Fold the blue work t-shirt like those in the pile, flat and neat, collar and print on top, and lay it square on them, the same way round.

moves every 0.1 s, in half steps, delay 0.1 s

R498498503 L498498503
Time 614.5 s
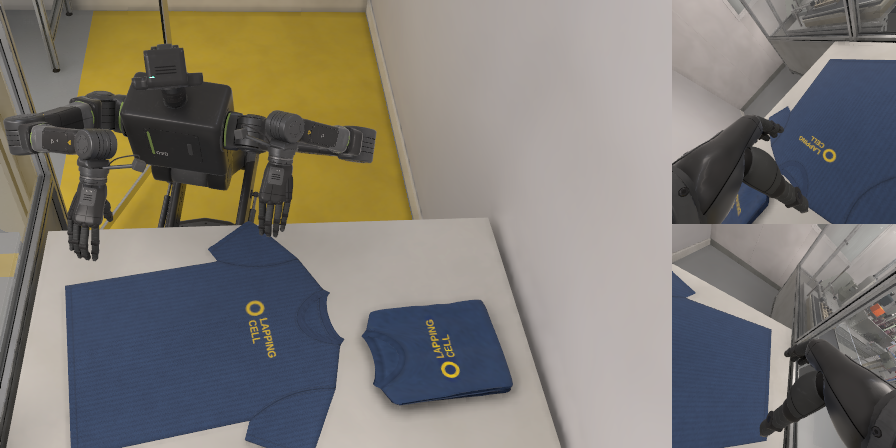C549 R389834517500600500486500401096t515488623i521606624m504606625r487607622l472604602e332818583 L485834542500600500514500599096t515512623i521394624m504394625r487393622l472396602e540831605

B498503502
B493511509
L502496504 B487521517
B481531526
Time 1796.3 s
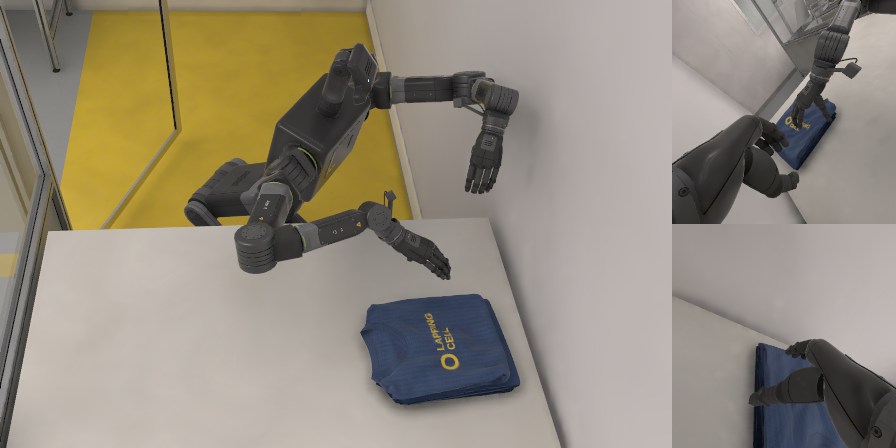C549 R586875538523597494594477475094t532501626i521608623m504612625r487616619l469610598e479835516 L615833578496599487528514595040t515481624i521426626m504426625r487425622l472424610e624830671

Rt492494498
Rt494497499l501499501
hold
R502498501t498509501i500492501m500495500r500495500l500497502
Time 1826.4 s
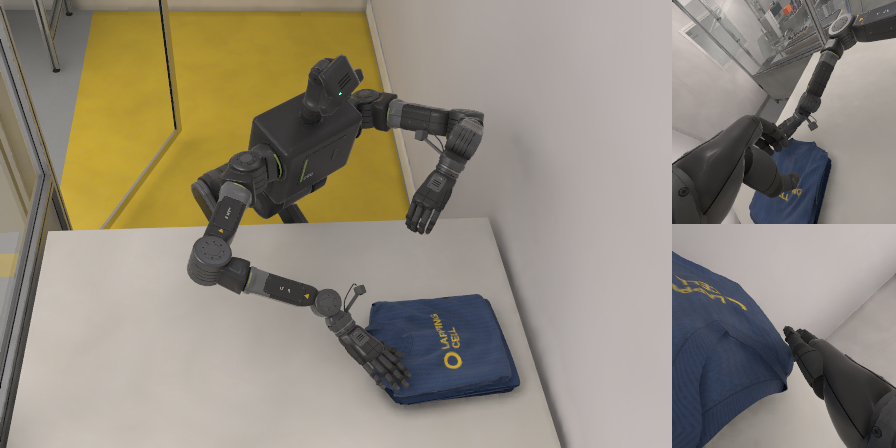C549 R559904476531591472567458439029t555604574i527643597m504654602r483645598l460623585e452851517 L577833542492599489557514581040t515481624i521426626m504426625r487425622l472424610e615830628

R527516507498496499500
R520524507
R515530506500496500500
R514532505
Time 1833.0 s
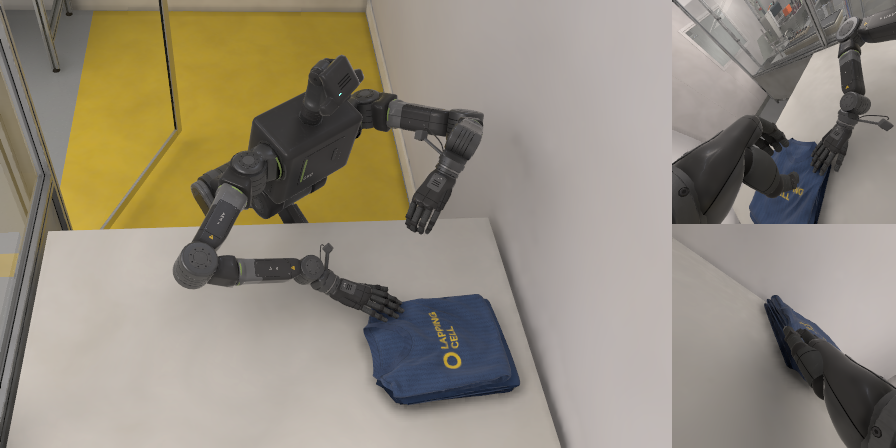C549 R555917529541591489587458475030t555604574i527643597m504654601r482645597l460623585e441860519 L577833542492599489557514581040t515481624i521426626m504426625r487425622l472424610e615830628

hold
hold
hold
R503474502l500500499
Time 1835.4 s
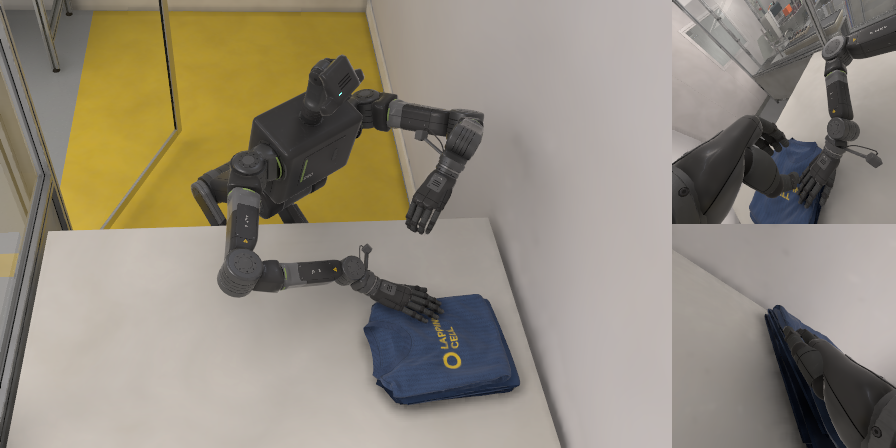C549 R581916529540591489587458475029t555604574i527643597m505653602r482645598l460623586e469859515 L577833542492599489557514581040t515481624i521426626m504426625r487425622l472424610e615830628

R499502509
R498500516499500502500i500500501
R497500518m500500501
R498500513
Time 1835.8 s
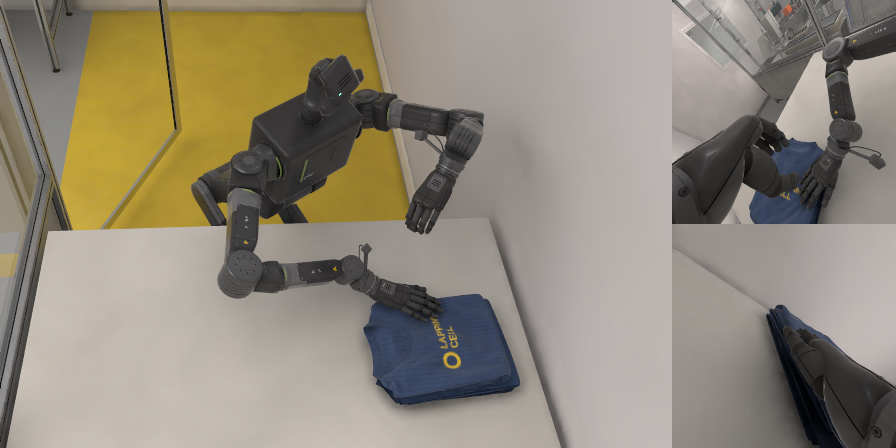C549 R581916530540591489587458475030t555604574i526644596m504654601r482645597l460623585e469861515 L577833542492599489557514581040t515481624i521426626m504426625r487425622l472424610e615830628

Rm500499502
Rm500498502
hold
Ri501499501l500499500
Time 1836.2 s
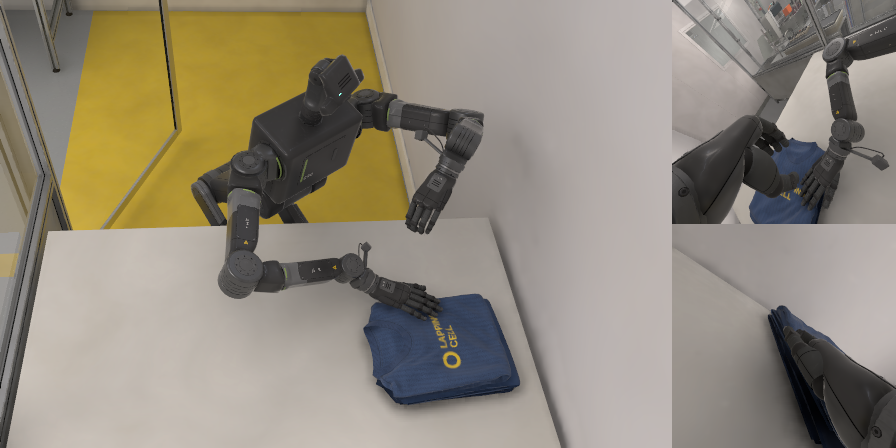C549 R581916531540591488587458475030t555604574i526644596m504654602r482645597l460623585e469861515 L577833542492599489557514581040t515481624i521426626m504426625r487425622l472424610e615830628

Ri501498501
hold
Ri500499501m501498502
Rl501500500
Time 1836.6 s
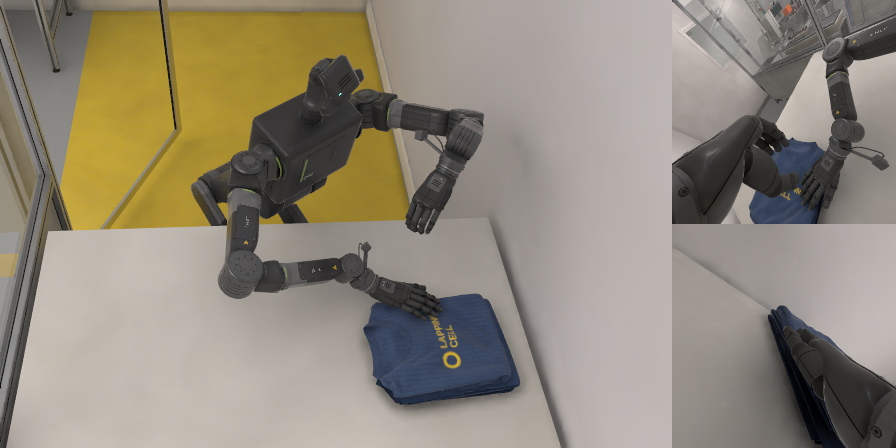C549 R581916531540591489587458475030t555604574i527643596m504653602r482645597l460622585e469861515 L577833542492599489557514581040t515481624i521426626m504426625r487425622l472424610e615830628

R500496503r501499501
R502474504e506476499
R506450505e510458500
R512440504m501500501e510454500
R516446505m500501499l499500501e516462502
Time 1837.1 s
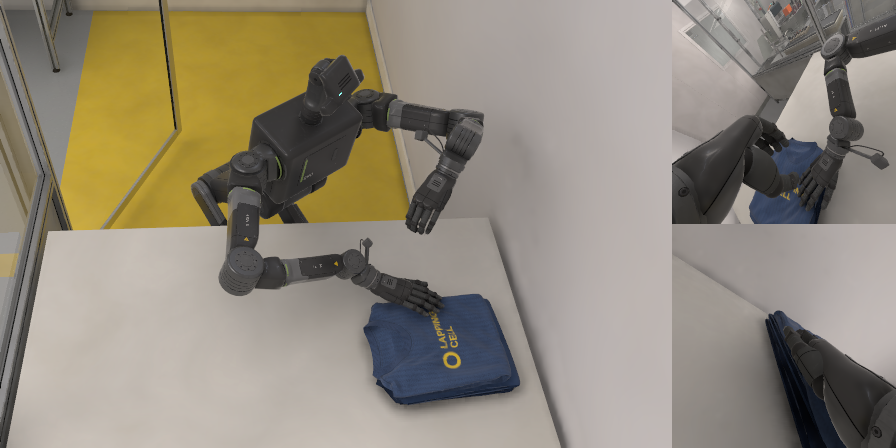C549 R582911531540591489587458475029t555604574i527643597m505652603r483644598l461622585e470857515 L577833542492599489557514581040t515481624i521426626m504426625r487425622l472424610e615830628

R521464505i500501499r500501500e519476501
R529480504e526488502
R543492506e544496504
R559496508r499501499e557498507
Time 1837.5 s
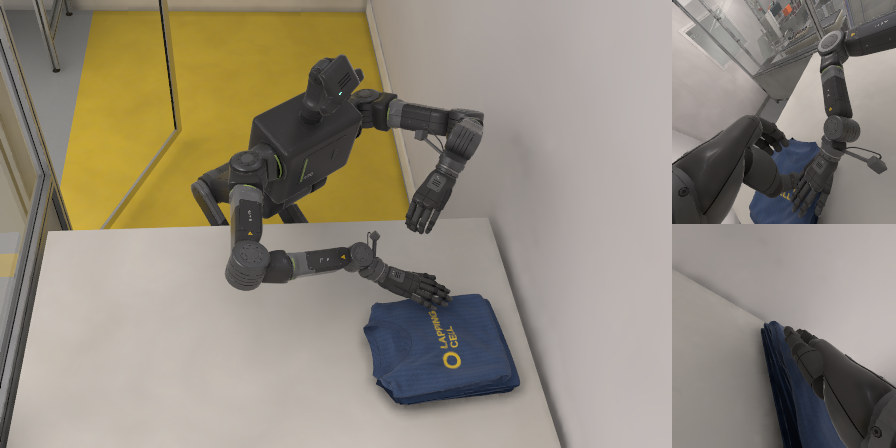C549 R587905532540591489588459475029t555604574i527644597m505653602r483645597l460623586e473852515 L577833542492599489557514581040t515481624i521426626m504426625r487425622l472424610e615830628

R570496509r499501498l500500499e569500510
R575498510e569502513
R567496509e565502515
R556498508r500501498e555502515
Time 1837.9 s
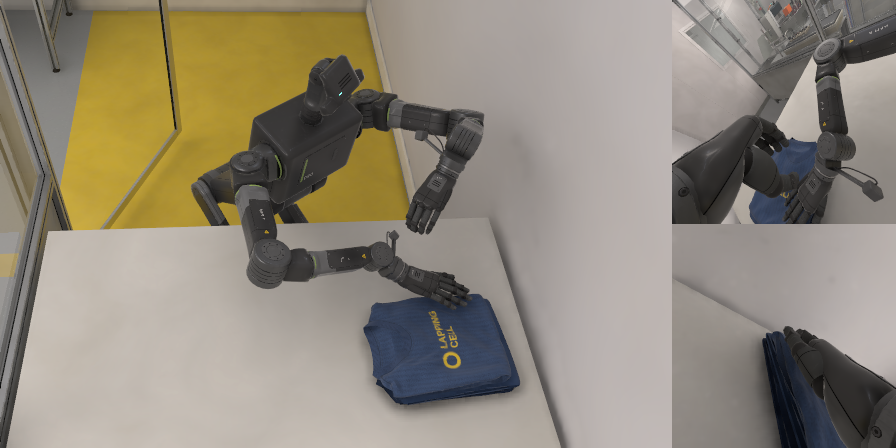C549 R600905533540591489588459475030t555604574i527644597m505653602r482644599l460622585e486851517 L577833542492599489557514581040t515481624i521426626m504426625r487425622l472424610e615830628

R540504507e541508512
R524512505500500497500e526514509
R515528503
R510540503r500503497
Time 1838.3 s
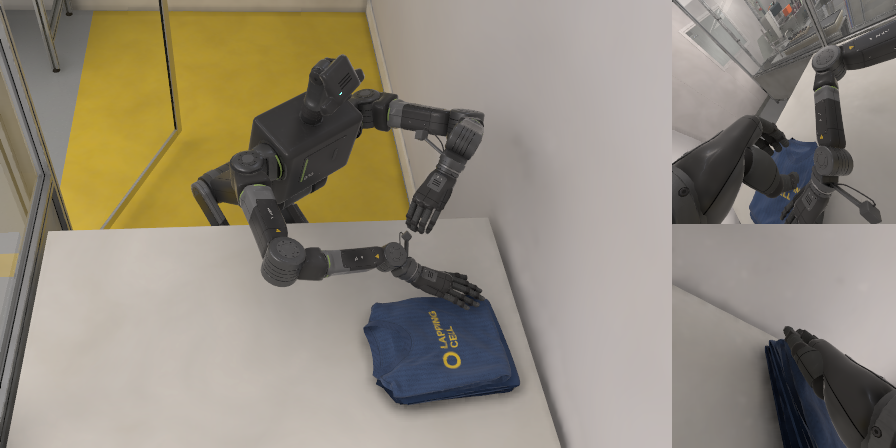C549 R608907534540591489588458476030t555604574i527644597m505653602r482643601l460623585e495852520 L577833542492599489557514581040t515481624i521426626m504426625r487425622l472424610e615830628

R508542503
R503534502r500503497
R502524501r500502497
R499516502
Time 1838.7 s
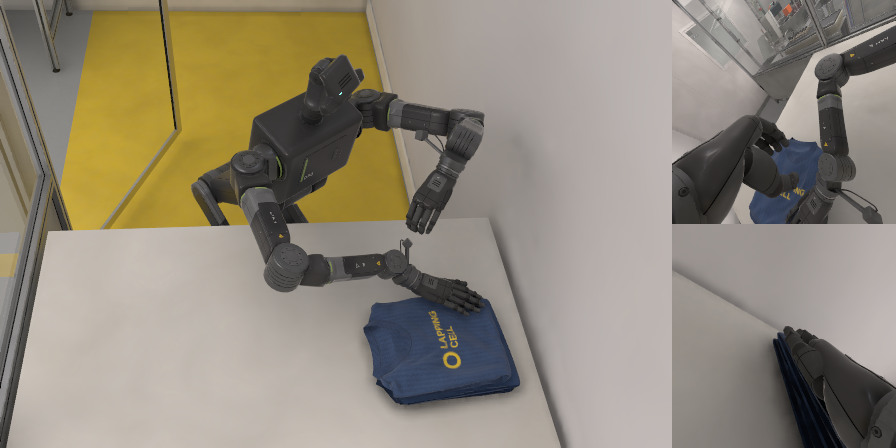C549 R610915534540591489587458475030t555604574i527644596m505653602r482646597l460623585e497859520 L577833542492599489557514581040t515481624i521426626m504426625r487425622l472424610e615830628

R500508503
R499504504i500499501r500501498
R501502508
R503500510i500498502
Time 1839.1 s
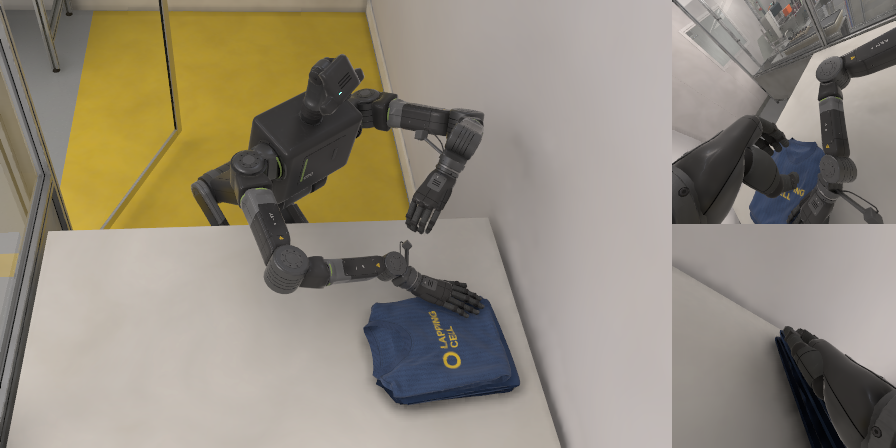C549 R610916535541590488587457475030t555604574i527644596m505653602r482644599l460623585e497861521 L577833542492599489557514581040t515481624i521426626m504426625r487425622l472424610e615830628

R501500508
Rr500502496
Ri500499502r500503495
Rr500503494
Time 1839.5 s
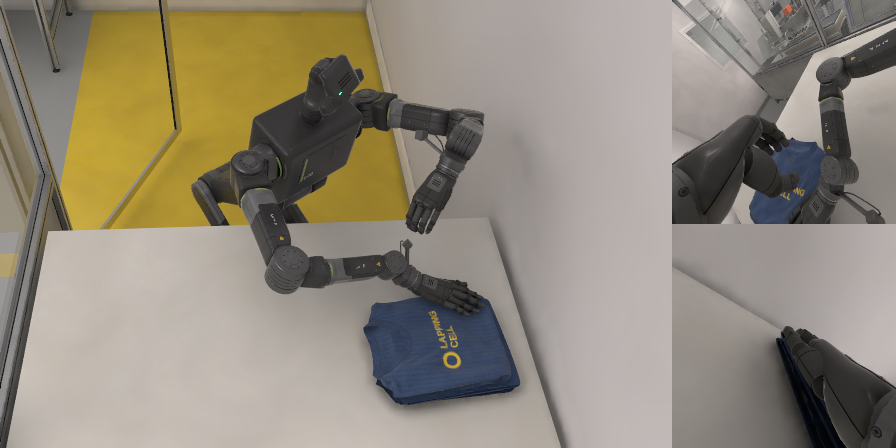C549 R610916535541590488587457475030t555604574i526644596m504653602r482644599l460623585e497862521 L577833542492599489557514581040t515481624i521426626m504426625r487425622l472424610e615830628

Rr501503494
Rr501504493
Ri501498502r500504491
Rm500500501r500505490
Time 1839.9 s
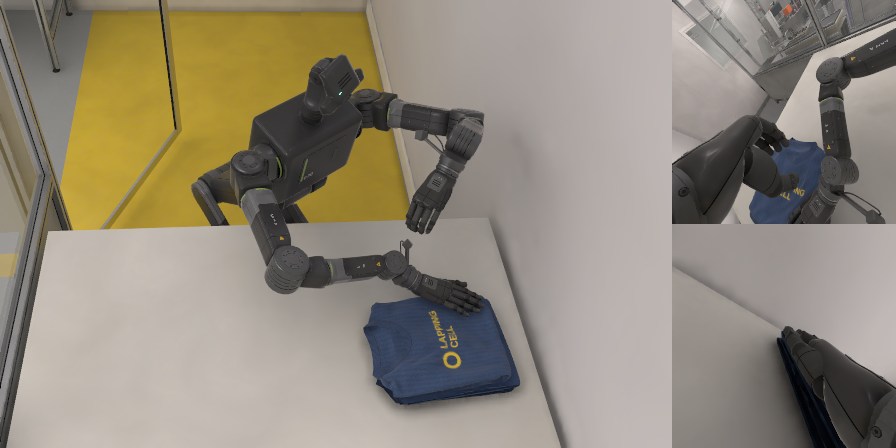C549 R610916536541590489587457475030t555604574i526644597m504654602r483647596l460623585e497862521 L577833542492599489557514581040t515481624i521426626m504426625r487425622l472424610e615830628

Rr500500499
R499498502r500498504
R499490502
R499482502r500497505
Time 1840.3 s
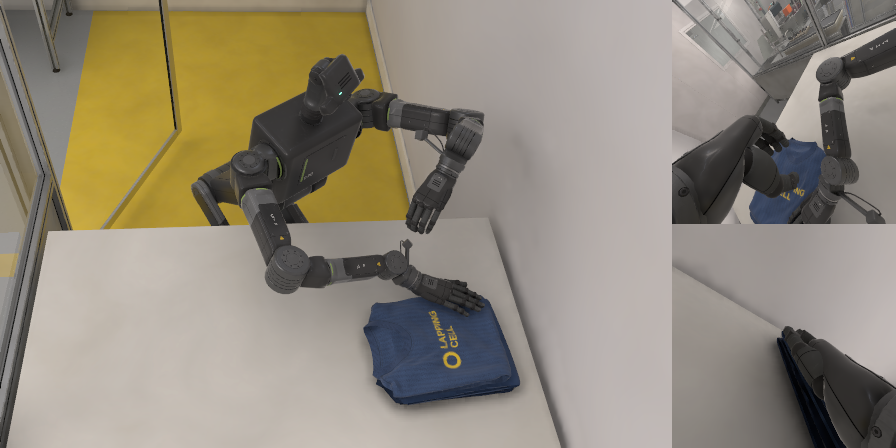C549 R610916536541591489587458475030t555604574i527644597m504654602r482648593l460623585e497862521 L577833542492599489557514581040t515481624i521426626m504426625r487425622l472424610e615830628

R499470502500500503500i500498501r500497504e503466500
R497460500i500499500e503458500
R496452499500500503500i500501499r500499501
R491450499
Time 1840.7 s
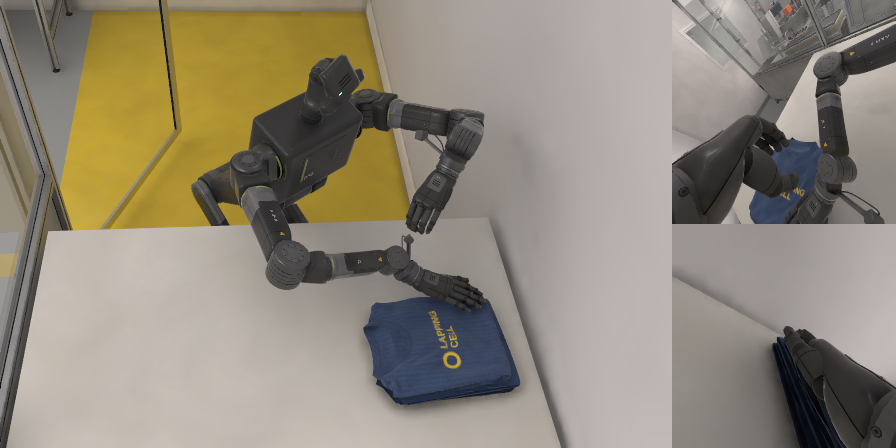C549 R610910536540591489588459475029t555604574i527642598m504654602r483645598l460623585e498856521 L577833542492599489557514581040t515481624i521426626m504426625r487425622l472424610e615830628

R488448496499502504500i500501499
R481448496501504506500
R469450492501508506500
R455452487501508506500e466452495
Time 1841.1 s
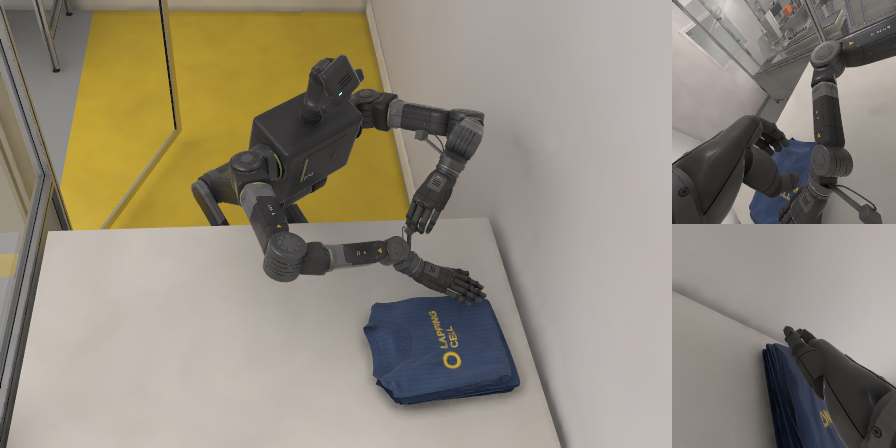C549 R607901535537592489588462473029t555604574i527643597m504654602r483645597l460623585e496848520 L577833542492599489557514581040t515481624i521426626m504426625r487425622l472424610e615830628

R444454482503508507500
R436454479504508505500
R428460477504508505500
R423460476501508506500
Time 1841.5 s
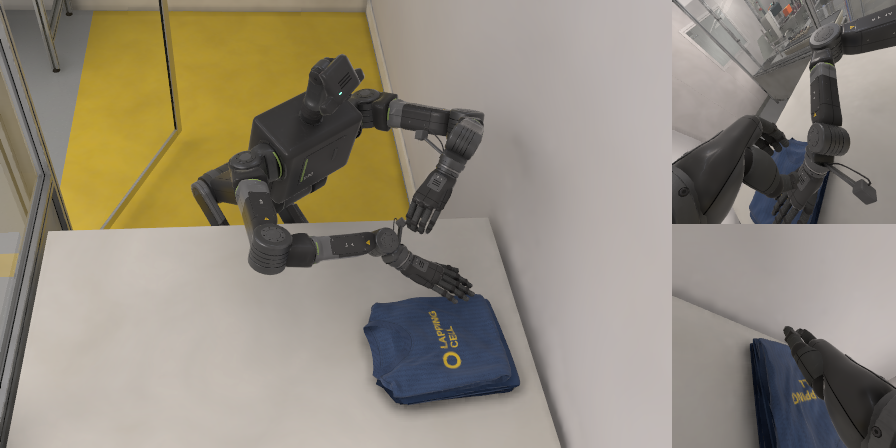C549 R596892531533594488588465467030t555604574i527643597m504654602r483645597l460623585e487839519 L577833542492599489557514581040t515481624i521426626m504426625r487425622l472424610e615830628

R420464477503508507500e428470497
R420466477503508507500e426468500
R420466477503508507500
R425468478503508507500
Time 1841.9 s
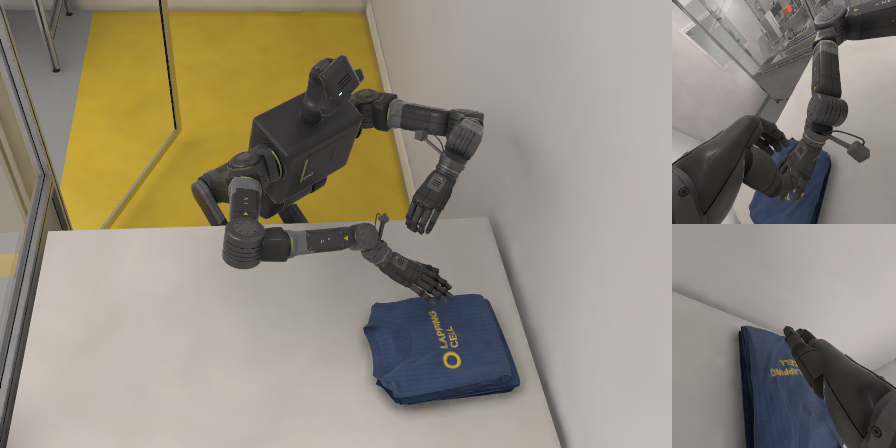C549 R580885526529595488587469462030t555604574i527643597m504654602r483645597l460623585e471834518 L577833542492599489557514581040t515481624i521426626m504426625r487425622l472424610e615830628

R428468480503508507500
R430470481503508507500
R431470482503508507500
R431472482503508507500e436496513
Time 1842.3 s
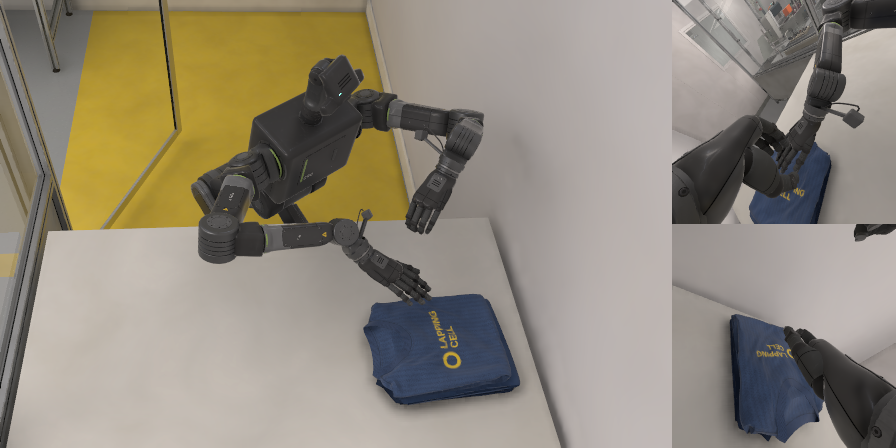C549 R565880521524596488586473457030t555604574i527643597m504654602r483645597l460623585e457831519 L577833542492599489557514581040t515481624i521426626m504426625r487425622l472424610e615830628

R436474483501506506500e438498514
R441478487501506506500e445500515
R445480487502506504500e449502515
R451482489502504504500e458506514
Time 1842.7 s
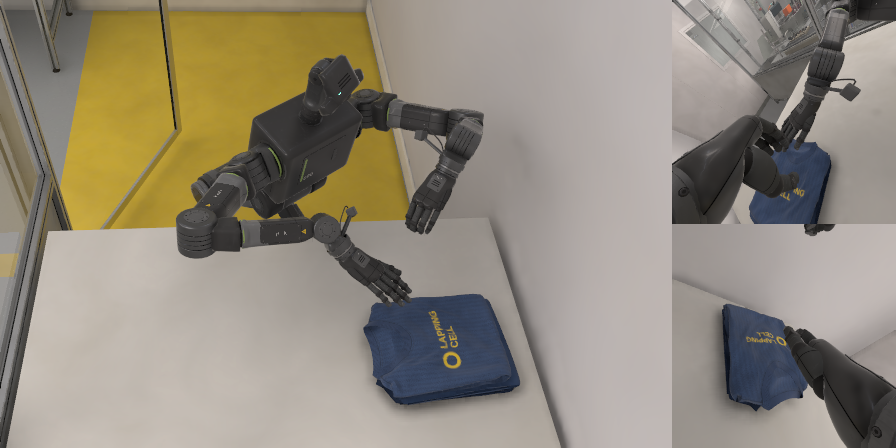C549 R552875518521597488585476452030t555604574i527643597m504654602r483645597l460623585e444831522 L577833542492599489557514581040t515481624i521426626m504426625r487425622l472424610e615830628

R457484491502504504500
R463488493502504504500
R467488494
R474490496500502503500
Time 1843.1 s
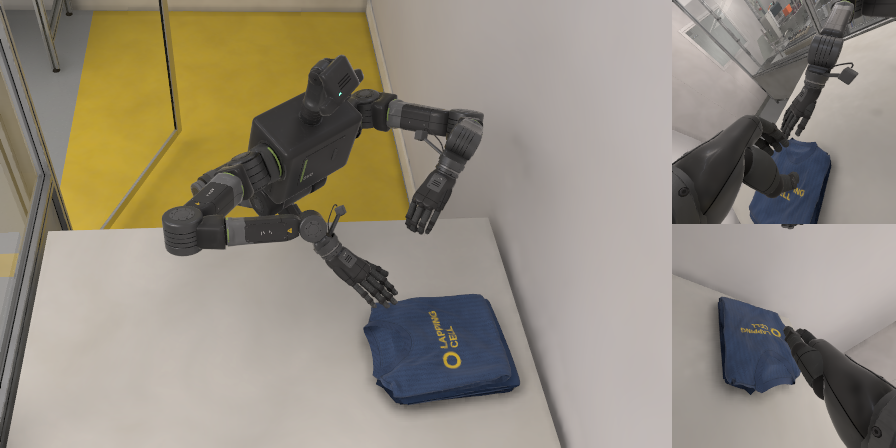C549 R543873515518598489584479450030t555604574i527643597m504654602r483645597l460623585e436833525 L577833542492599489557514581040t515481624i521426626m504426625r487425622l472424610e615830628

R480492498
R484494498500502503500
hold
hold
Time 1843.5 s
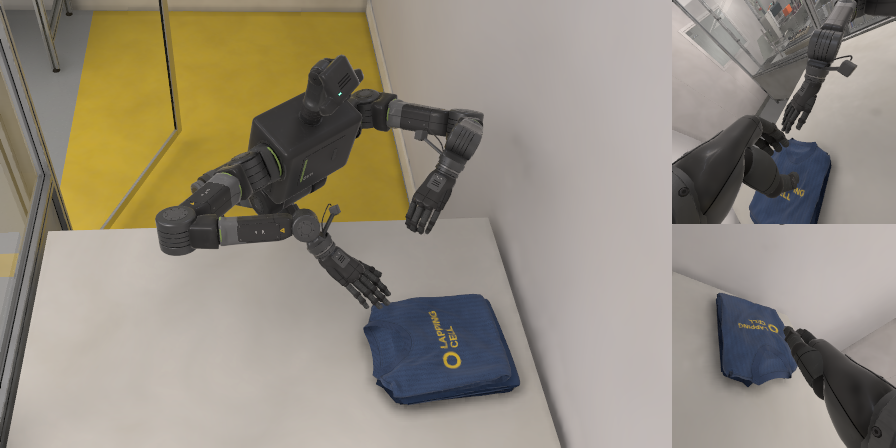C549 R539872514517598489584480449030t555604574i527643597m504654602r483645597l460623585e432835526 L577833542492599489557514581040t515481624i521426626m504426625r487425622l472424610e615830628

hold
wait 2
B496499496
B485497487
B471494475
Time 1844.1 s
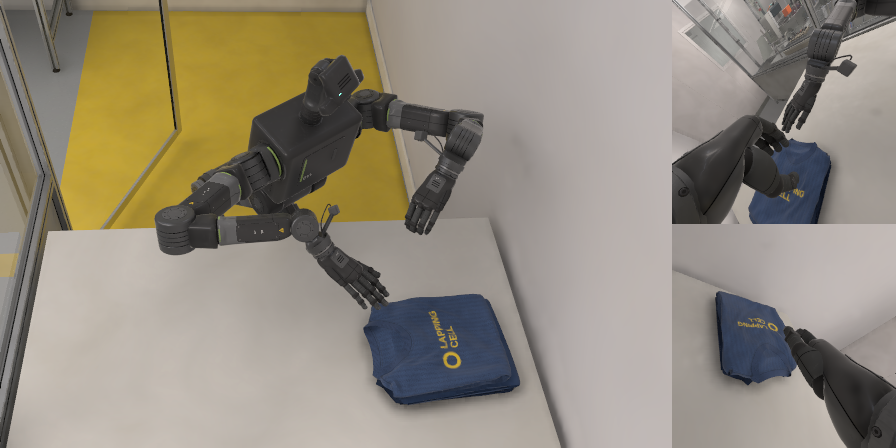C549 R538872514516598489583481448030t555604574i527643597m504654602r483645597l460623585e431835527 L576834542492599489558514580040t515481624i521426626m504426625r487425622l472424610e615830628

B458491464
B449489456
B444488451
B443489450
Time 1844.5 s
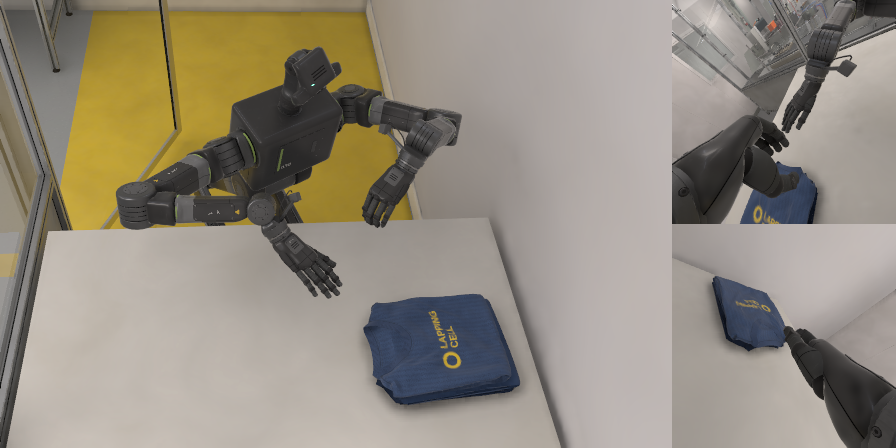C549 R505871523515598487576480439030t555604574i527643597m504654602r483645597l460623585e405835545 L546833547491599490567514573040t515481624i521426626m504426625r487425622l472424610e599830627

B446490453
B454491459
B465492469
B478495480
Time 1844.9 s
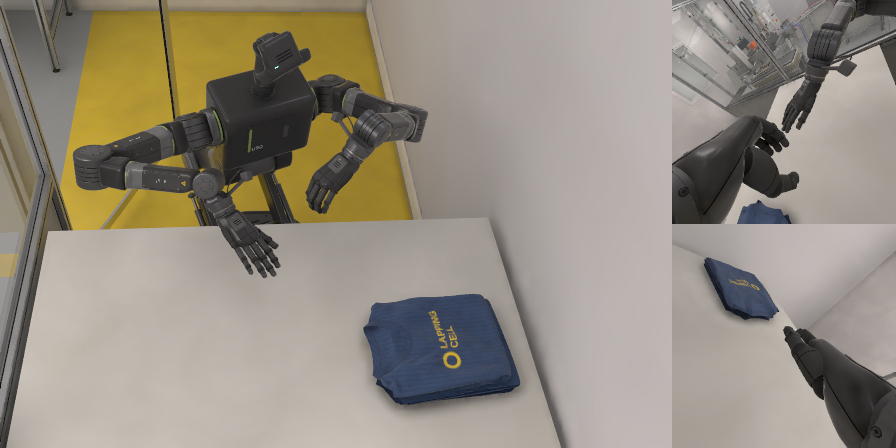C549 R471871538514598485567480429030t555604574i527643597m504654602r483645597l460623585e374835574 L515833555490599491576514563040t515481624i521426626m504426625r487425622l472424610e577830627

B491498492
L506502495
hold
hold
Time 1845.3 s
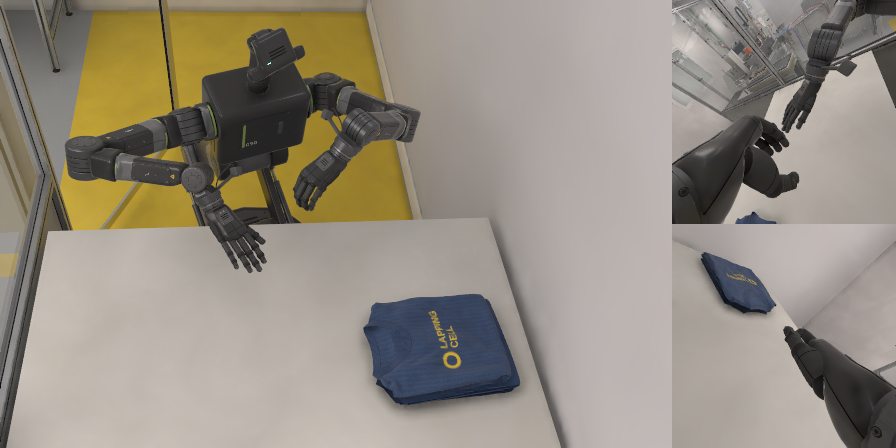C549 R466872540513598485566480427030t555604574i527643597m504654602r483645597l460623585e366835582 L510834556489599492578514562040t515481624i521426626m504426625r487425622l472424610e571830628

hold
hold
R499496504
hold
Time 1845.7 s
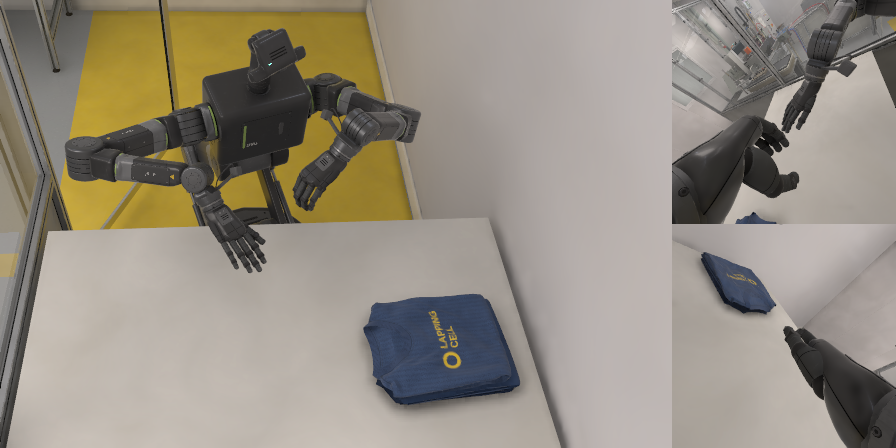C549 R466872540513598485566480427030t555604574i527643597m504654602r483645597l460623585e366835582 L509833557490599491578514561040t515481624i521426626m504426625r487425622l472424610e571830628

hold
hold
hold
hold
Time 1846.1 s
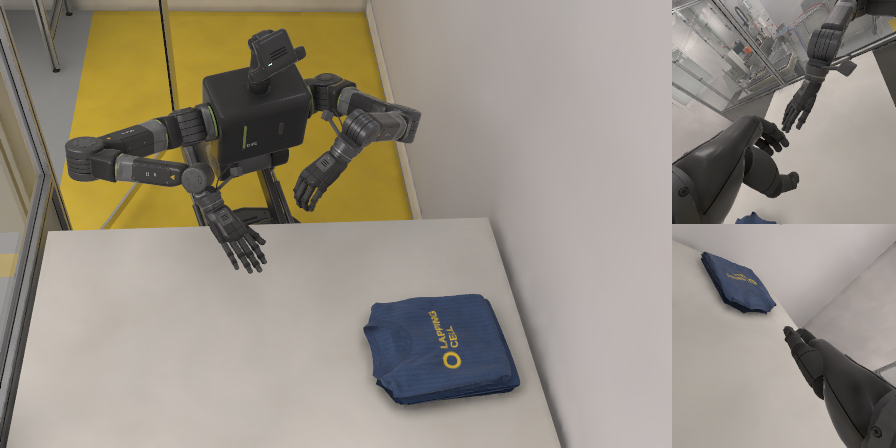C549 R466872540513598485566480427030t555604574i527643597m504654602r483645597l460623585e366835582 L510833556489599492578514561040t515481624i521426626m504426625r487425622l472424610e571830628

hold
hold
hold
hold
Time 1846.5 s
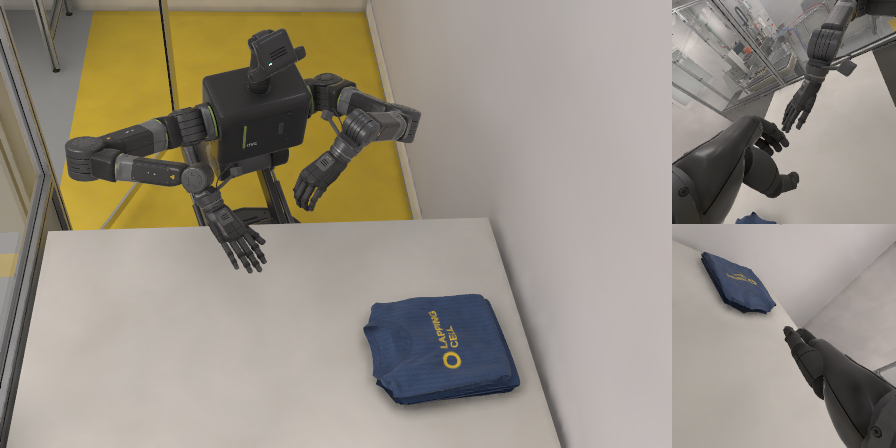C549 R466872540513598485566480427030t555604574i527643597m504654602r483645597l460623585e366835582 L510833556489599492578514561040t515481624i521426626m504426625r487425622l472424610e571830628

hold
hold
hold
hold
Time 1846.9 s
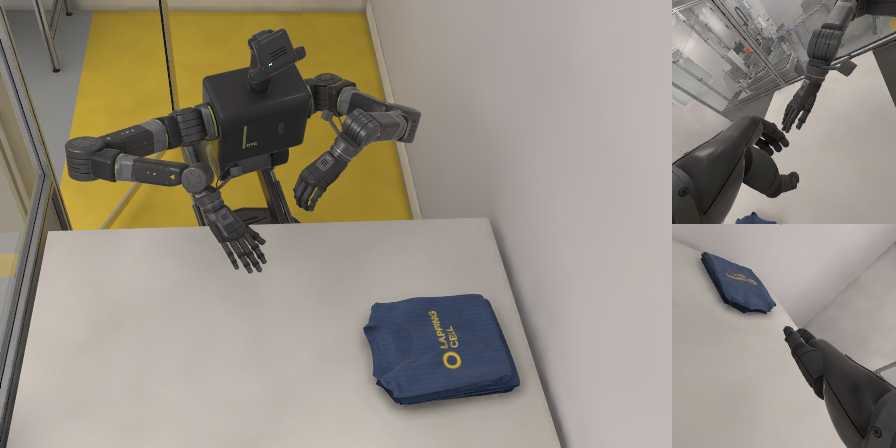C549 R466872540513598485566480427030t555604574i527643597m504654602r483645597l460623585e366835582 L510833556489599492578514561040t515481624i521426626m504426625r487425622l472424610e571830628

done
